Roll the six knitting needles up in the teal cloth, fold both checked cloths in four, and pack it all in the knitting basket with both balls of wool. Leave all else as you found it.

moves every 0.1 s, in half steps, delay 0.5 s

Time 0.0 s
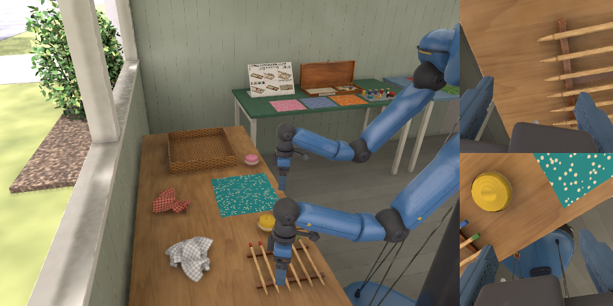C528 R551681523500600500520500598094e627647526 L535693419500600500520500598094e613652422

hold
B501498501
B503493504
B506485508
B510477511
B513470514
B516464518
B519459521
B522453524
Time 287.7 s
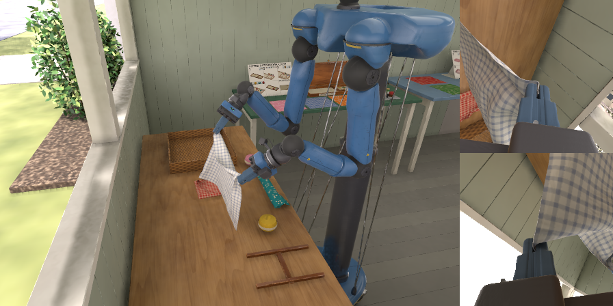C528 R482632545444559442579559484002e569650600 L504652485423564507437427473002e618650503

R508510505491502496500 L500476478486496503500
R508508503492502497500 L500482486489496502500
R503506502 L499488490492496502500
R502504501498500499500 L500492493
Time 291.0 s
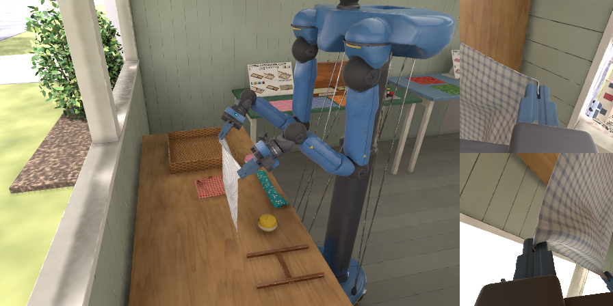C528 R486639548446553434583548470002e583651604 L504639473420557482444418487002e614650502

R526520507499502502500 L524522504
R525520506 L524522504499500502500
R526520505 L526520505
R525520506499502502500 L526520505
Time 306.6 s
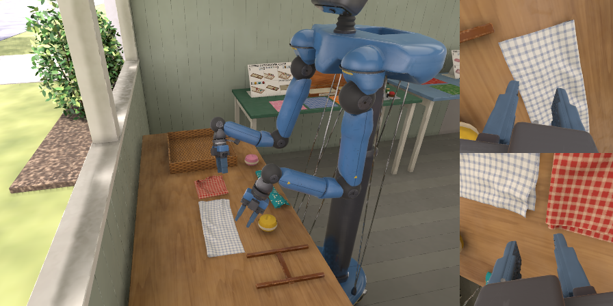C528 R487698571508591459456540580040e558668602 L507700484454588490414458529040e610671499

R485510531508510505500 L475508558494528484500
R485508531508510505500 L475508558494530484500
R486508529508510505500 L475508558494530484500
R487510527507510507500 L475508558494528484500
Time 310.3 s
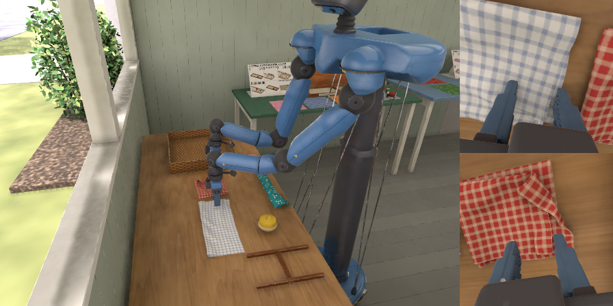C528 R473707595488599488478509597040e557668603 L479725548501600497485503599043e552653520

L501506498499502497497
hold
L503506499500500500500
L503506499500500500508
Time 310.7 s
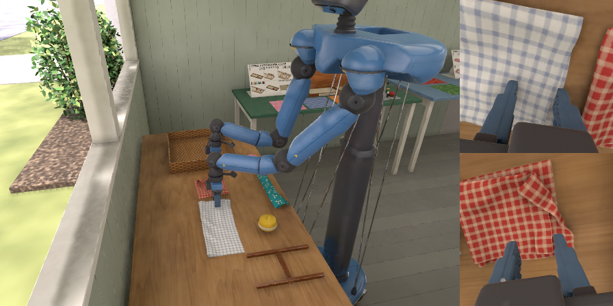C528 R473707595488599488478509597040e557668603 L479726548500600497485503599043e552653520

L501506498498500499497
hold
hold
L501506498498500499508
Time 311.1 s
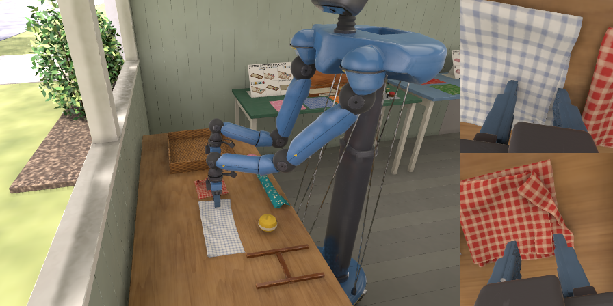C528 R473707595488599488478509597040e557668603 L479726548501600498486502599043e551652520

hold
L501506498498500499497
hold
hold
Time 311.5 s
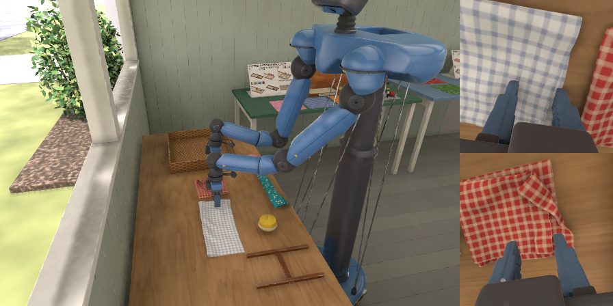C528 R473707595488599488478509597040e557668603 L479726548501600498486502599041e551653519

L501506498498498499508
L502506497498498499497
hold
hold
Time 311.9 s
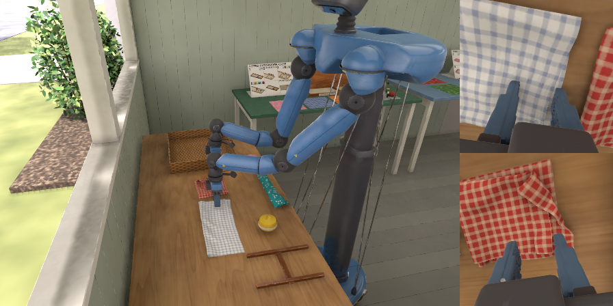C528 R473707595488599488478509597040e557668603 L479726548501600498486502599039e551652520

L501506498498500499497
L501506498498500499497
L501506498498500499497
hold
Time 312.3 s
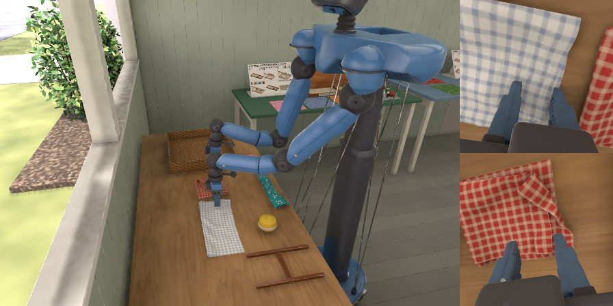C528 R473707595488599488478509597040e557668603 L479726548501600498486502599036e551652520

L503506499500500500497
hold
L502504497498500499497
hold
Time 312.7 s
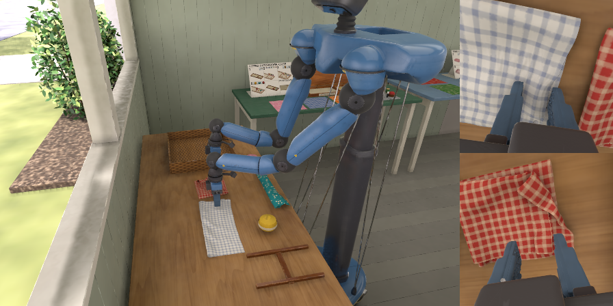C528 R473707595488599488478509597040e557668603 L479726548501600498486502599032e551652520

hold
hold
L503506499498500499497
L501504498498500499497
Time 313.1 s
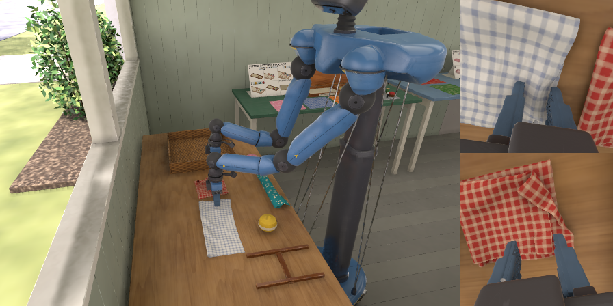C528 R473707595488599488478509597040e557668603 L479726548501600498486502599028e552653519

hold
hold
hold
L501506498500500500497
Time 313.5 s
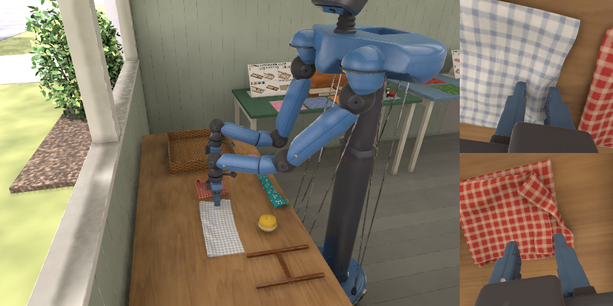C528 R473707595488599488478509597040e557668603 L479726548501600498486502599025e552653519

hold
L501504498498500499497
hold
L501504498498500499497
